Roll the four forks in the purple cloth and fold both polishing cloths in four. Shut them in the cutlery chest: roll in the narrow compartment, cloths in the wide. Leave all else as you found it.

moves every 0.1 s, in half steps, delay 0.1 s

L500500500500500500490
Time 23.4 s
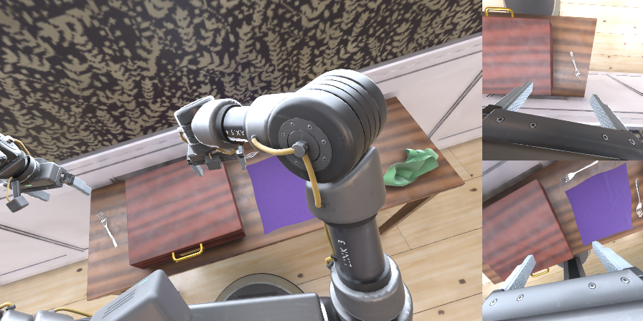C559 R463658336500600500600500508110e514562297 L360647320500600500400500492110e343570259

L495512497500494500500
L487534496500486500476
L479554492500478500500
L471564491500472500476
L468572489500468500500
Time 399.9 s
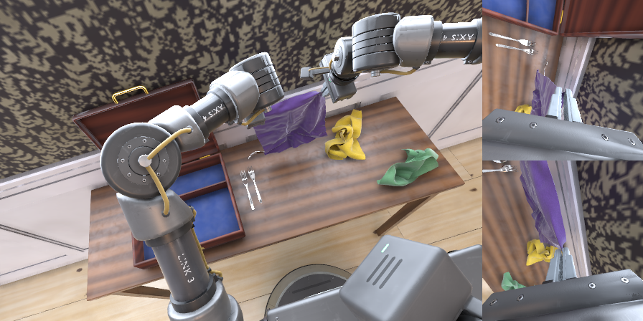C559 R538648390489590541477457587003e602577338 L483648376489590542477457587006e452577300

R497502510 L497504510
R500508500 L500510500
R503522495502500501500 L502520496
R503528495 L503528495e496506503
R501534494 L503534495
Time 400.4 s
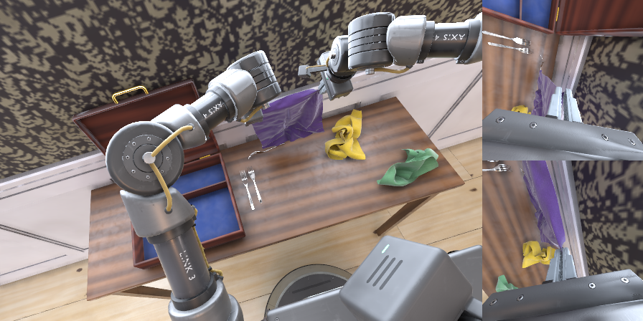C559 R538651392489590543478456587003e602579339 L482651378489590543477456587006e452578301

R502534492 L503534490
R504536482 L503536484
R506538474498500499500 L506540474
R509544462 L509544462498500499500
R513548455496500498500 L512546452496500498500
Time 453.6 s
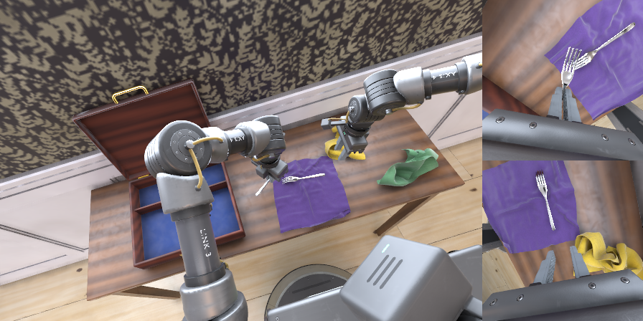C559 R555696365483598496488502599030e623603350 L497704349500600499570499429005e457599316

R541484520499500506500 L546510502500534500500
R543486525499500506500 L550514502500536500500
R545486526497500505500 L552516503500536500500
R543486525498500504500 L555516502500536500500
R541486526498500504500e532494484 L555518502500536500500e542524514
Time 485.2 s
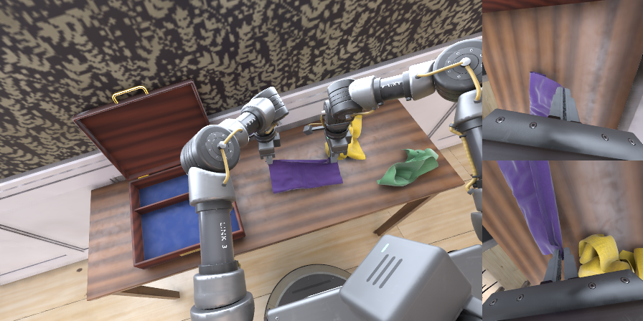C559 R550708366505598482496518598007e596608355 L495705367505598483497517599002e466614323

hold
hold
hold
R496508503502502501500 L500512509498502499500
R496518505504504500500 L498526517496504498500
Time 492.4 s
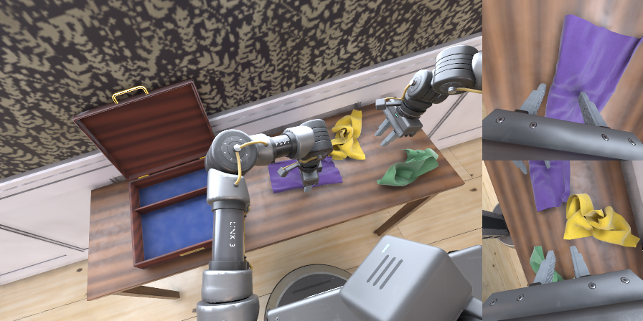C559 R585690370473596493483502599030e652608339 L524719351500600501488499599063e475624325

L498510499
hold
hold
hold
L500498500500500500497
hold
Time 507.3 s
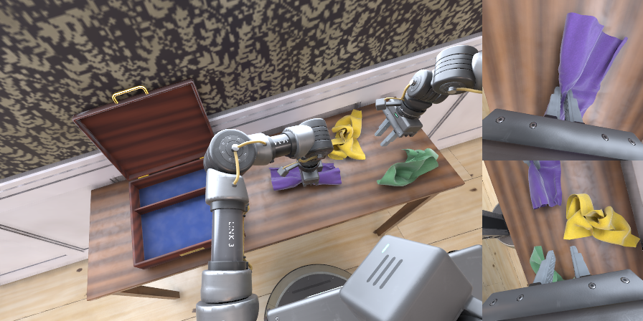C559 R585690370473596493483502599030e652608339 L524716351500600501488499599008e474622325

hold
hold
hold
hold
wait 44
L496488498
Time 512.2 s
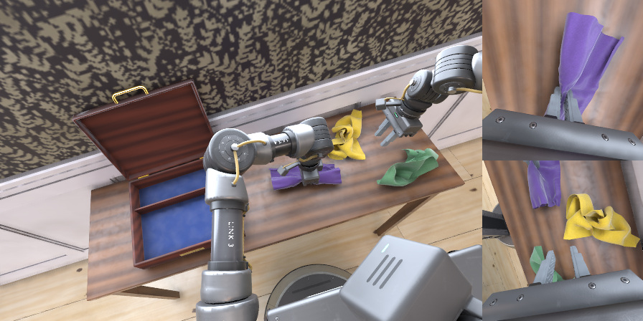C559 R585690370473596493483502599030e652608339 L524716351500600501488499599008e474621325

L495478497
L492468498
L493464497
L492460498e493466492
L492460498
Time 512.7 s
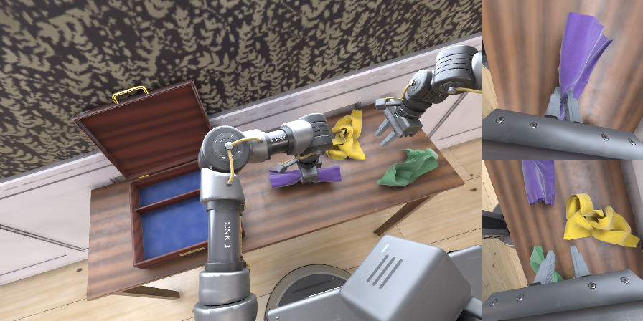C559 R585690370473596493483502599030e652608339 L523708351500600501488499599008e472616324

L490460497
L489462495
L484462497
L479462497
L473460496
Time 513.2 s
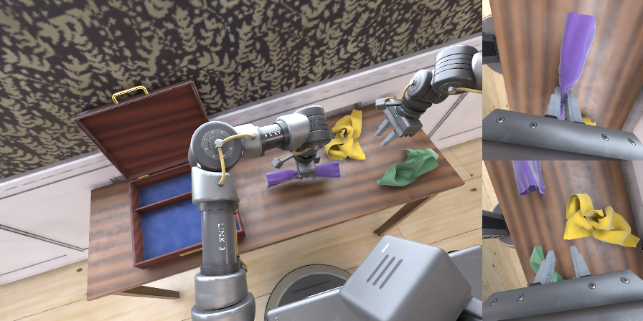C559 R585690370473596493483502599030e652608339 L519699350500600501488499599008e468609322

L466458497500498500500
L461458497500496500500e469458481
L455458496e469450476
L453460497500496500500e466454475
L449462495498494499500
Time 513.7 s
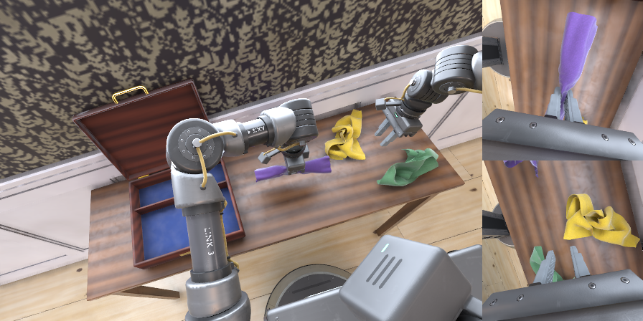C559 R585690370473596493483502599030e652608339 L509688349500600501486499599008e460599317

L447466495
L444470496500496500500
L445478494499496502500
L446482492499496502500
L446488492500496500500
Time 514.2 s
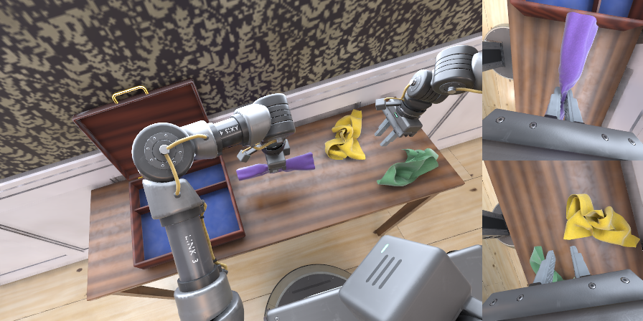C559 R585690370473596493483502599030e652608339 L496682348500600500482500598008e448595312

L444492491500496500500
L441496489500496500500e453492478
L437496488500496500500
L433494488500496500500
L433494488
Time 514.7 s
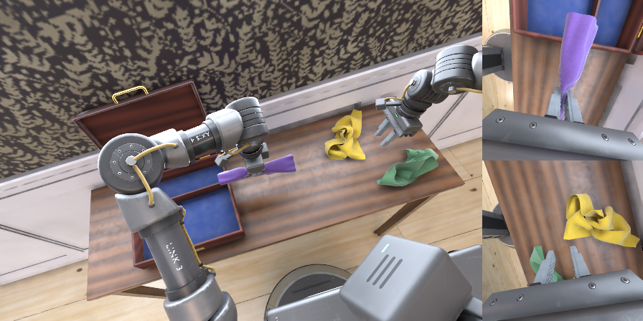C559 R585690370473596493483502599030e652608339 L481680345500600501479499598008e435593305

L431496487499496502500
L429496486
L429496486500496500500
L430496484500496500500e450498461
L428498483500496500500e455498461
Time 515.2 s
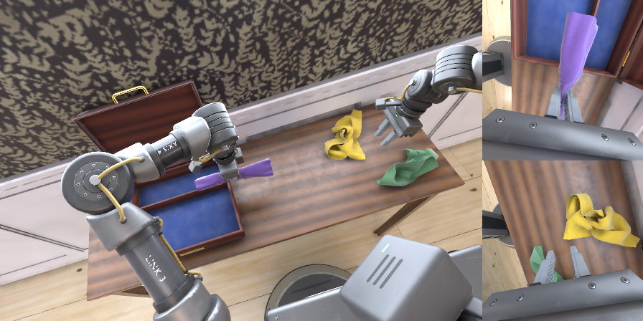C559 R585690370473596493483502599030e652608339 L463680341500600501476500597008e423594297

L432496485500496500500e456498461
L434498486
L435498487500496500500
L435500487
L435500487499496502500
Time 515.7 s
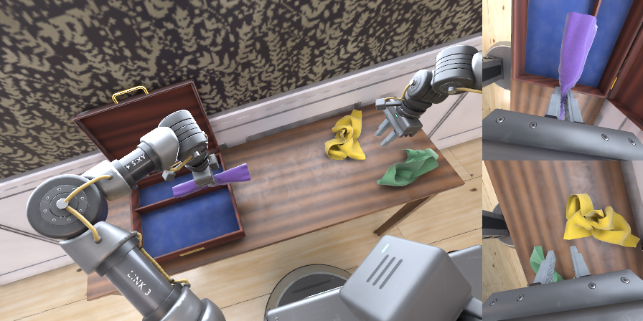C559 R585690370473596493483502599030e652608339 L446679338501600501473500596008e412595288

L434502486
L434504486
L434504484500498500500
L436506485500496500500e472506466
L440506487e475504468
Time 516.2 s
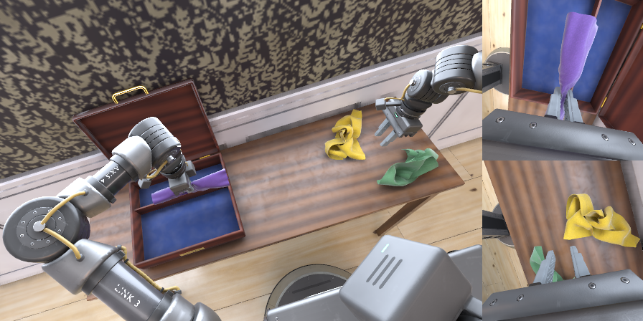C559 R584690370473596493483502599030e652608339 L430681334500600500471500596008e404597280

L447506490502498501500e479506474
L457508493502498501500e484508481
L465510494
L475514497499498502500
L483518498
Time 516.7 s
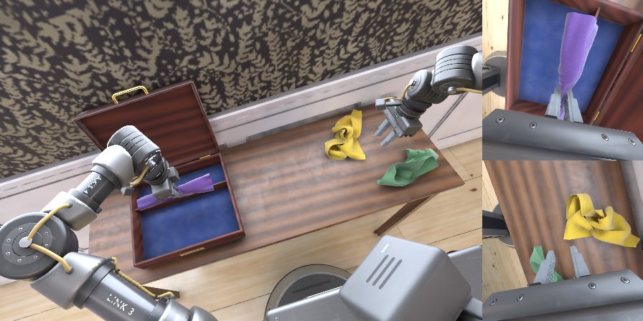C559 R584690370473596493483502599030e652608339 L419683332500600501469499595008e400599275

L487524500500498500500
L488526501
L488526501
L493522501
L497512501
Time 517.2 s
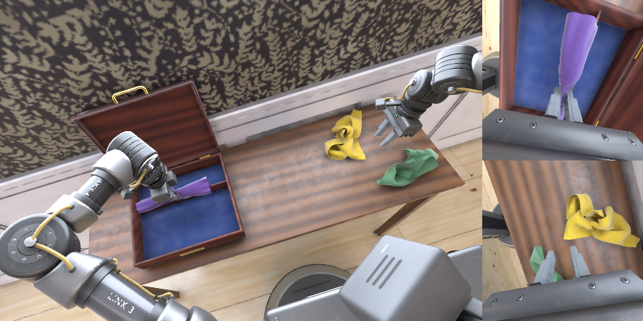C559 R584690370473596493483502599030e652608339 L416690332500600501468499595008e398603276

hold
hold
hold
hold
hold
hold
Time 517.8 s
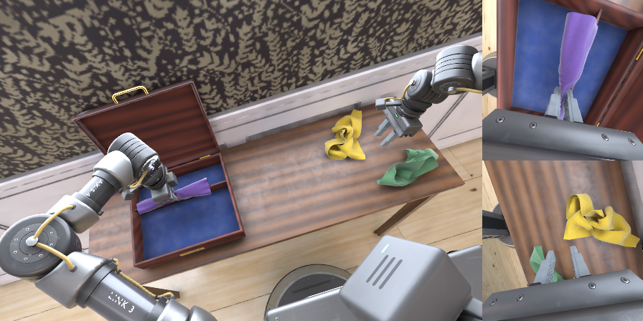C559 R584690370473596493483502599030e652608339 L416690332500600501468499595008e398604276

hold
hold
hold
L500500500
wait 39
L499510502
L498522504
L498532504500502500500
L500534504
L499530506500502500500
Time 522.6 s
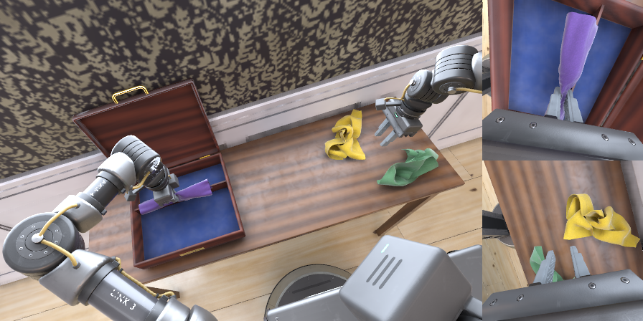C559 R584690370473596493483502599030e652608339 L416696333500600501469499595008e398607277

L498524508
L497518510502502501500
L498514514
L495510520504502500500
L493508523506500501500
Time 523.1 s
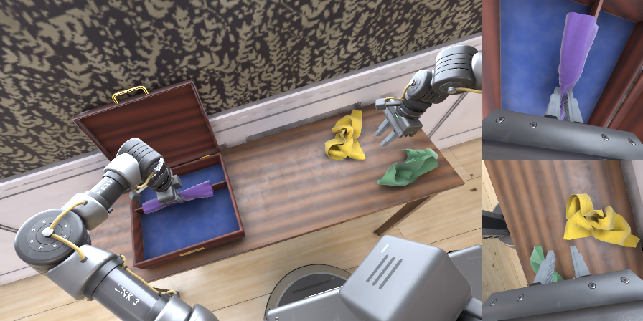C559 R585690370473596493483502599030e652608339 L415701336500600502470498596008e398610280

L492504525506500501500
L494504526505500503500
L496504527505500503500
L495504529508500502500
L492504530508500502500
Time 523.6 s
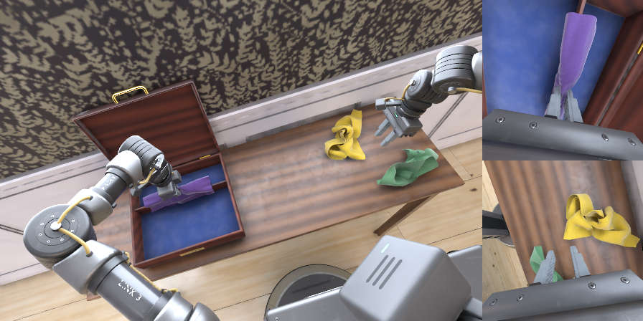C559 R585690370473596493483502599030e652608339 L414702343498600507471493595008e399612283

L492504527508500502500e500516509
L494504526506500501500
L494506522506500501500
L497508516507500503500
L497514510505500503500
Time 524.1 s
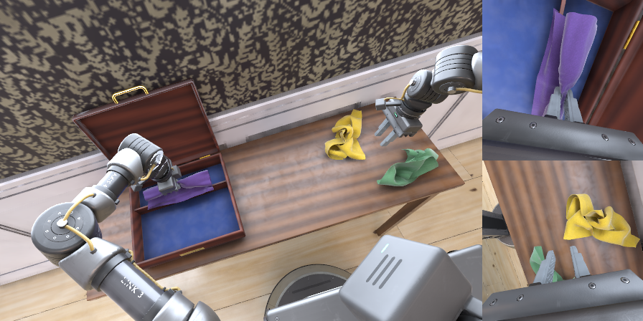C559 R584690370473596493483502599030e652608339 L412704349497599513471487595008e400614284

L498518508506500501500
L497522507506500501500
L499520506
L500518504504500502500
hold
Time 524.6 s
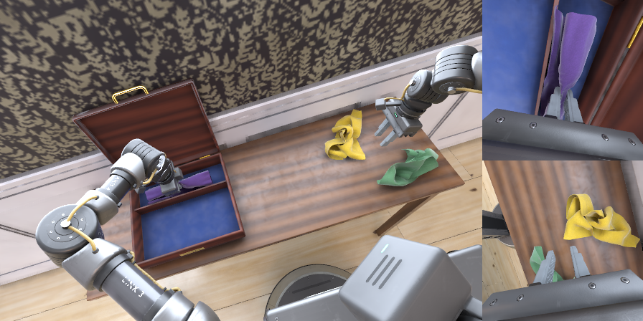C559 R584690370473596493483502599030e652608339 L411709351496598517471483594008e399618284

hold
hold
hold
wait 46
L497510505503500499500
L496520513506502501500
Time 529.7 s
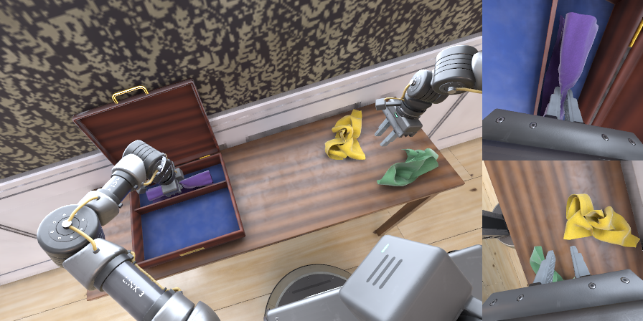C559 R585690370473596493483502599030e652608339 L411709351495598518471482594008e399619284

L494528517508502502500
L497526516507502503500
L498522513505500503500
L499516511
L498514508503500499500
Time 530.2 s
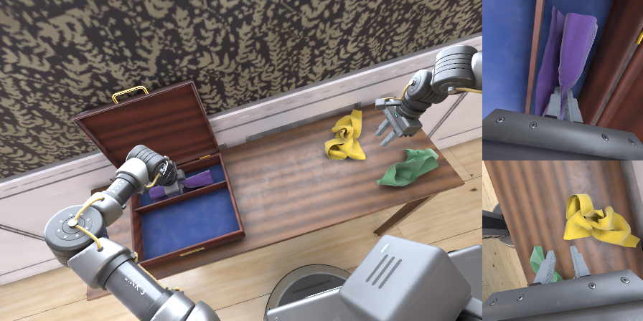C559 R584690370473596493483502599030e652608339 L410716355494597523472477593008e399623286

L498512508
L497510505502500501500
L498506504
L499504502502500501500
L500502500
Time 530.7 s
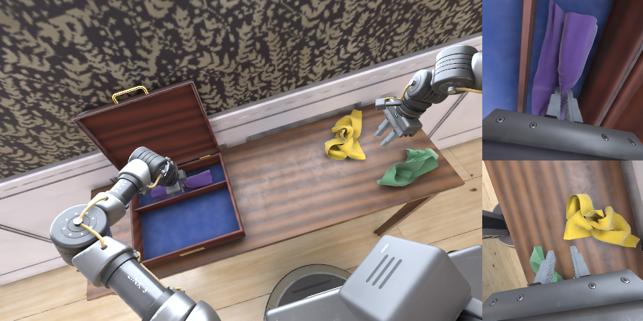C559 R585690370473596493483502599030e652608339 L410718356494597524472475593008e399625286

hold
hold
hold
hold
hold
hold
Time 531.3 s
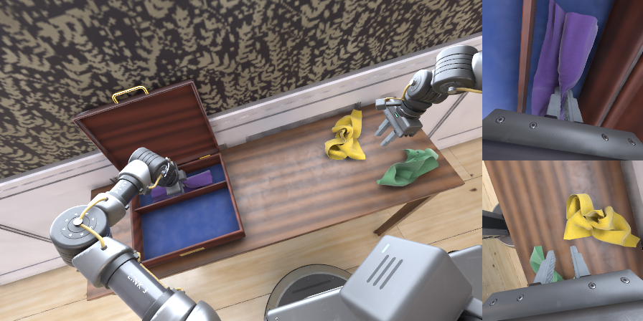C559 R585690370473596493483502599030e652608339 L410718356494597524472475593008e398625286

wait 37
L500498500500500500525
L499496502
L499496502
hold
hold
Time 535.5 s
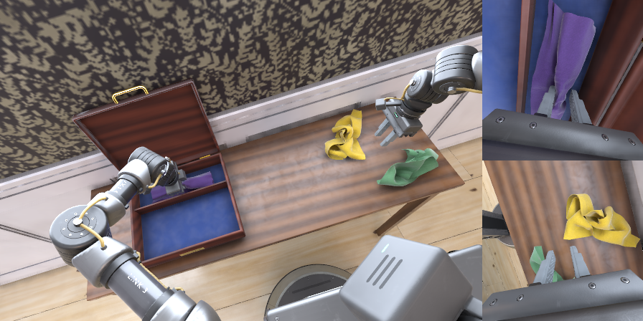C559 R585690370473596493483502599030e652608339 L410718356494597524472475593033e399624286

hold
L500500500
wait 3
L501494498
L502488496500500500503
L501482494
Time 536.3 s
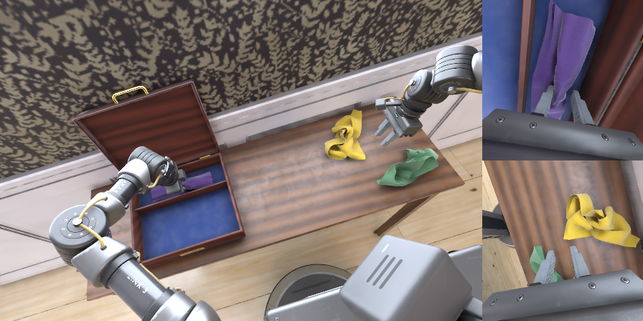C559 R584690370473596493483502599030e652608339 L410717356494597524472475593035e398624286

L502482492
L502478492
L503472490
L504458482494500499500
L506448474490500497500e504460491
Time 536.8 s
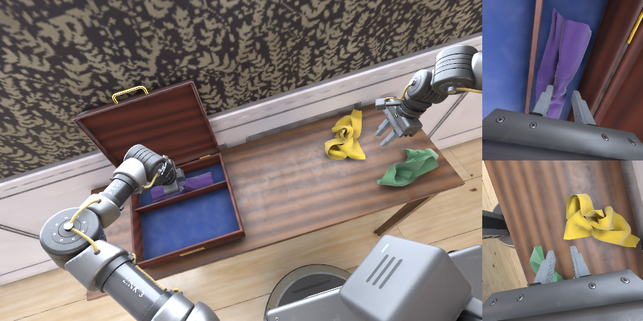C559 R584690370473596493483502599030e652608339 L411710354494597523472476593036e397620283

L508438470487500496500
L509438467484500497500
L516444472486500498500
L524452478488500497500
L535460483490500497500
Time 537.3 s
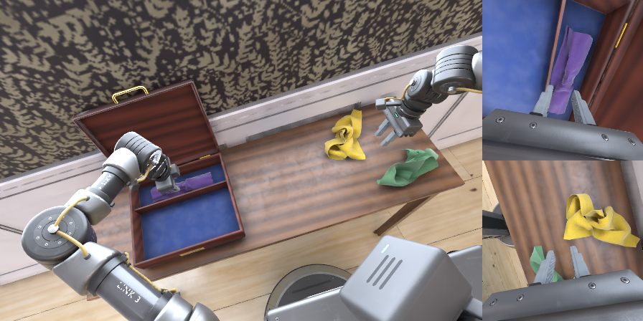C559 R584690370473596493483502599030e652608339 L414696347497599513472487595036e399610282

L542464487492500498500
L542470491494500499500
L535476492495500497500
L520488494
hold
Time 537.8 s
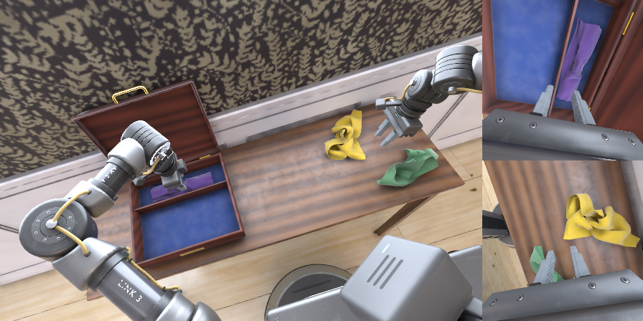C559 R585690370473596493483502599030e652608339 L423689344498600508472492596036e403606284

L500498500500500500500
hold
hold
R504500497 L525496503500504500500
R506498496 L548494505501508498497
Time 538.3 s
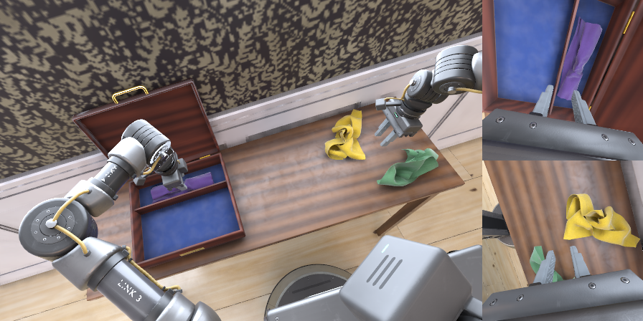C559 R585690370473596493483502599030e652608339 L424689345499600508472492596036e403605284

R509498495 L569490509501510498500e525484523
R511498496 L578488509502512496500e530482525
R512498494 L584486509500512496500
R512496494 L586486510500514496500
R510496494 L591486513502514496500
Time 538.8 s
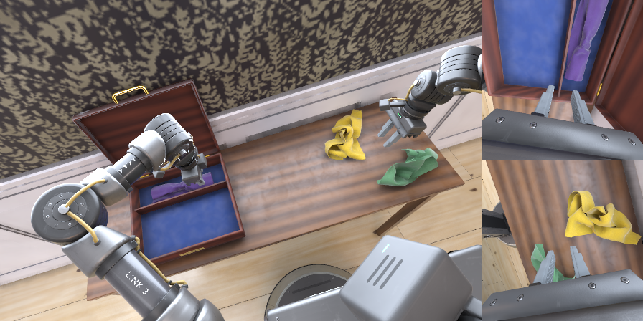C559 R587690369473596493483502599030e654608337 L443686347502600508482492598033e411602291

R511498492 L594488512502516496497
R512498493 L594488512502516496500
R512498493 L591490513502516496500
R510498494 L586492515503516495500e547488531
R510498494 L581496517503518495500
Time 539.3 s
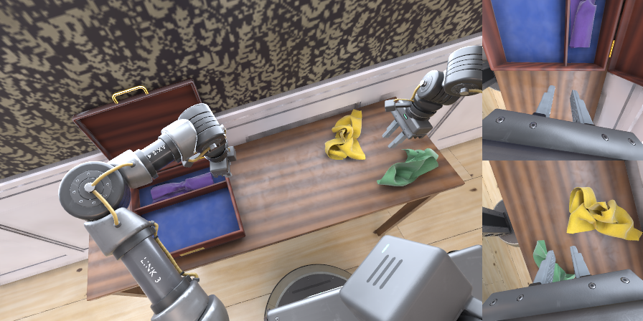C559 R590689367473596493483502599030e657608335 L466683351506599509495491599030e422600300

R510498494 L575498518503520495500
R509500491 L573500519504522495497
R508500493 L570500520505522494500
R508500493 L568502519507524495500
R508498493 L568502519509526495500
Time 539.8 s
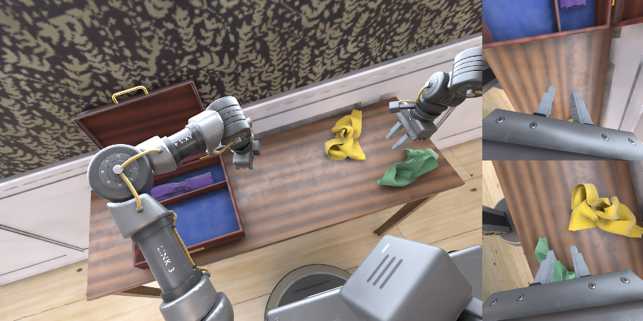C559 R592689366473596493483502599030e659609334 L485683356512599511514487598027e432600307

R508500493 L567502521509526495500
R508500493 L567504523509528495500
R509500491 L567504523511530496500e538502518
R509500491 L564504524513530495500e536504517
R509500491 L562504523513530495500e534506516
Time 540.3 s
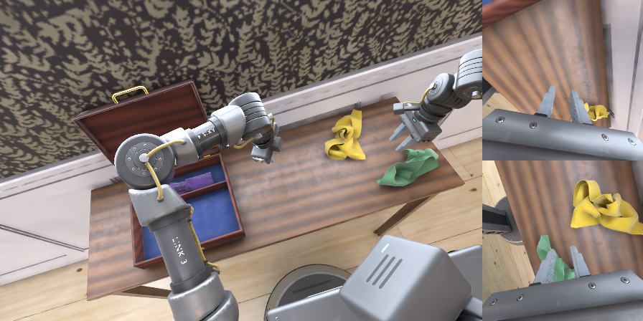C559 R594689364473596493483502599030e662609332 L501684362519597516537478590027e442601313

R508500493 L562506523513530495500e534508516
R506498492 L562506523512530497500
R508500493 L559506524514528498500
R508500493 L559506524514528498500
R508500493 L560508522514528498500
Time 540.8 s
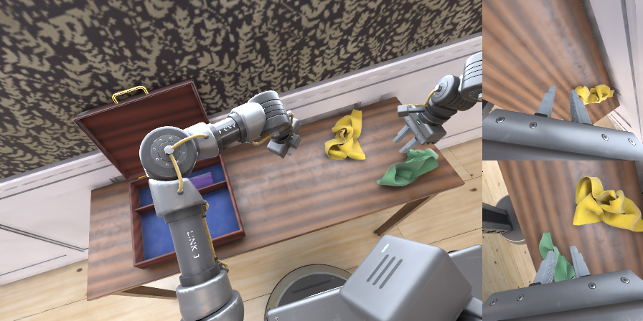C559 R596689362473596493483502599030e664610330 L517685368526594521558467575027e451604317

R507498490 L560508522514526498500
R509498491 L559510524514526498500
R509500491 L561512525514526498500
R509500491 L565516527513526500500
R510500489499500497500 L565518527515526501500
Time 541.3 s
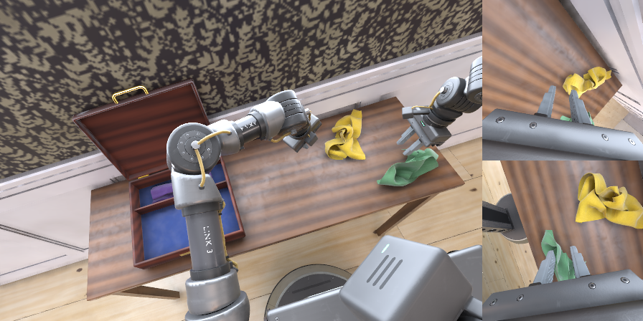C559 R599689360473596493483502599030e666611328 L532688374532591525573459555027e462608321

R510500489 L565520527515526501500e555516511
R510500489501500498500 L564522528518526500500
R509500491501500498500 L561522529518524500500
R509500491 L559524526515524501500
R509500491501500498500 L555524524514522502500
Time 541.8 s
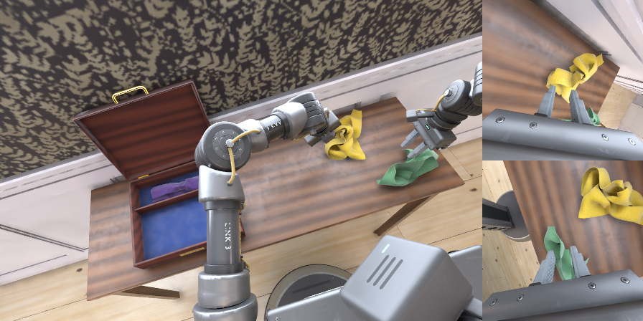C559 R601689357475597493483502599030e668611326 L548694381537588530583454532027e476613323

R508498493501500498500 L549522523513520502500
R506498492 L541518520511516501500
R505500494499500497500 L532512516509512500500
L518506509507508499500
L505502503
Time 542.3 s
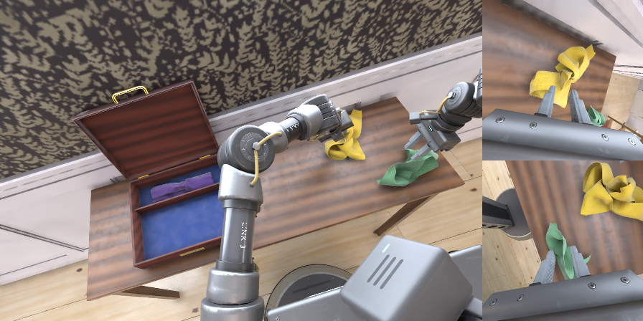C559 R603689356477597494483502599030e669611325 L558698386540586532587453517027e485619324

hold
hold
hold
L505510507
L512520517
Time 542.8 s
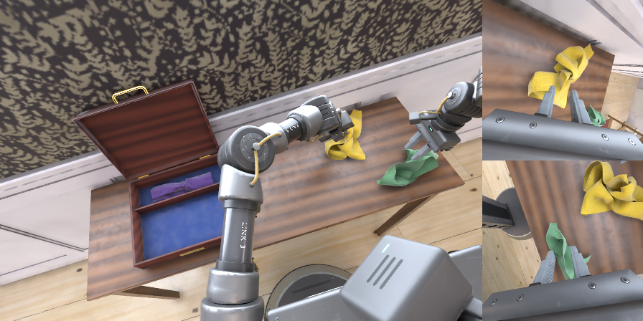C559 R603689356477597494483502599030e669611325 L558699386541585532586453517027e485619324

L515528520
L515528520
L515528516
L513524511
L510524507
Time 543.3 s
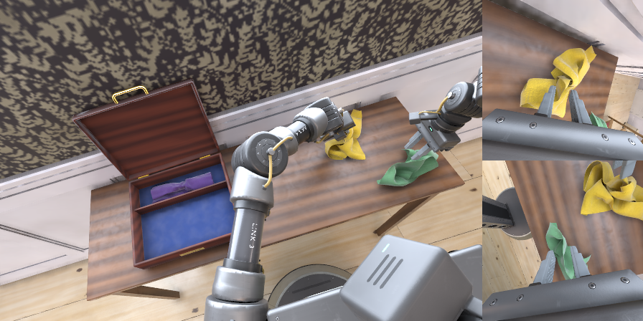C559 R603689356477597494483503599030e669611325 L562706391541586532586453517027e492627324

L507520508
L508518506
L507514503
L503508504
hold
